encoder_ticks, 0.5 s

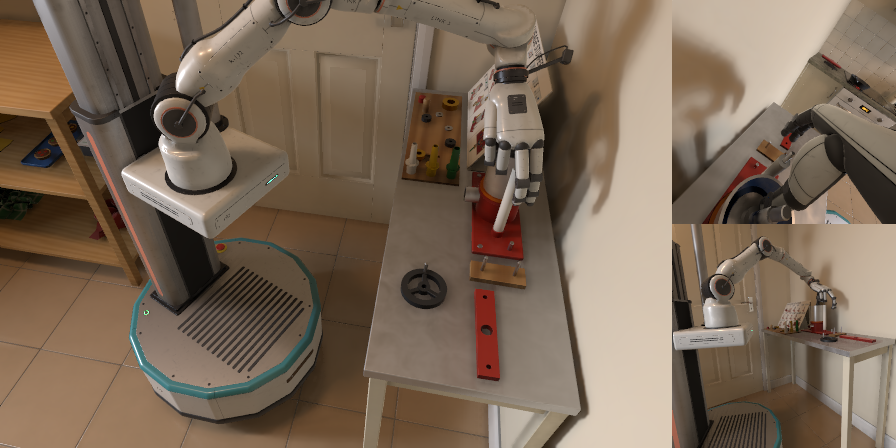R joints -38 43 65 -68 90 86, 708 316 939, 13 4 -99, 50 -87 3, 119, tips 21 -4 177, 34 136 178, 9 136 178, -14 57 94, -31 55 85. Torso joints 458. Base. Camera 840 -543 1594, -40 57 -71, 82 57 -1
1618,2534,2791,1280,3071,3025,119,21,-4,177,34,136,178,9,136,178,-14,57,94,-31,55,85,458,0,0,2048

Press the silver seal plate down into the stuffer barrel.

1613,2561,2808,1272,3043,3072,119,24,-4,176,34,136,178,9,137,178,-14,58,93,-30,55,85,457,0,0,2048
